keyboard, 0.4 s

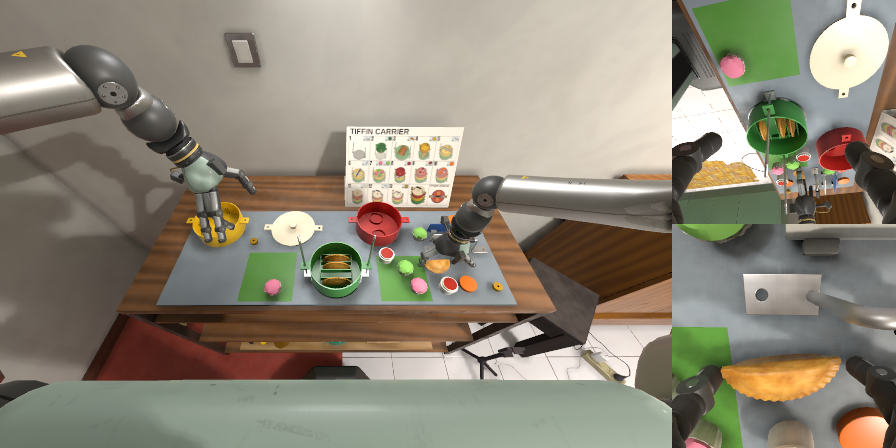R 336 666 360, -2 100 0, 100 2 8, 95, tips 0 -57 145, 23 103 129, 0 56 147, -23 102 129. L -235 415 378, 37 93 -3, 24 -6 97, 95, tips 0 57 145, 23 -102 130, 0 -56 146, -23 -102 129. Base. Head 0 52. Camera 696, 0 79 61, 100 0 0

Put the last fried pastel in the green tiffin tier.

R> x11 thumb 0 7 0 middle 0 -4 0
